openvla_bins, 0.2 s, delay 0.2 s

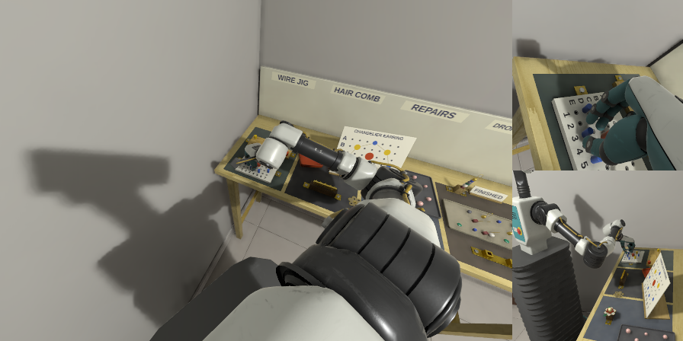R -18 -21 724, -6 54 84, -34 -80 49, 13, tips 15 32 125, 24 60 126, 6 60 125, -10 40 66, -22 39 59. Base. Head -40 49. Camera 1436, 2 -63 -77

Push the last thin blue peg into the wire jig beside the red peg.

126 125 132 116 132 125 32 128 128 128 128 128 128 128 128 128 128 128 128 128 128 128 128 128 128 128 128
